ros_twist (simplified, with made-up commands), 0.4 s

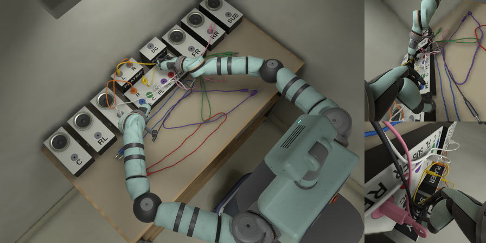R 806 -110 87, 80 -34 -50, 40 92 1, 0, tips 13 32 90, 16 45 92, 6 38 53. L 651 130 112, 0 0 -100, -51 86 -1, 12, tips 14 -22 90, 14 -57 91, 5 -37 62. Base. Camera 216 390 1421, 23 -25 -94, -73 -68 0

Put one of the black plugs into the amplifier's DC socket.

right_twist: {linear: {x: 0.001, y: 0.000, z: -0.001}, angular: {x: 0.00, y: 0.00, z: 0.00}}
right_gripper: {position: 0.000}
right_thumb: {thumb_x: 0.000, thumb_y: 0.000, thumb_z: 0.000}
right_index: {index_x: 0.000, index_y: 0.000, index_z: 0.000}
right_middle: {middle_x: 0.000, middle_y: 0.000, middle_z: 0.000}
left_twist: {linear: {x: 0.001, y: 0.000, z: -0.001}, angular: {x: 0.00, y: 0.00, z: 0.00}}
left_gripper: {position: 0.013}
left_thumb: {thumb_x: 0.000, thumb_y: 0.000, thumb_z: 0.000}
left_index: {index_x: 0.000, index_y: 0.000, index_z: 0.000}
left_middle: {middle_x: 0.000, middle_y: 0.000, middle_z: 0.000}
cmd_vel: {linear: {x: 0.000, y: 0.000}, angular: {z: 0.000}}
